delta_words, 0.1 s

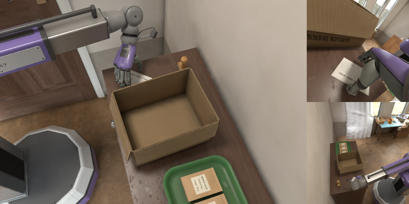R -90 788 549, 16 98 -12, -43 -4 -90, 85, tips 15 -3 122, 21 97 121, 4 97 123, -13 98 120, -28 97 101. Camera 816, -1 87 48, 100 2 0

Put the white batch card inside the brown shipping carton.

R down 11 tipaway 0 close 4t500503500i500500500m500498500r500497500l500497501
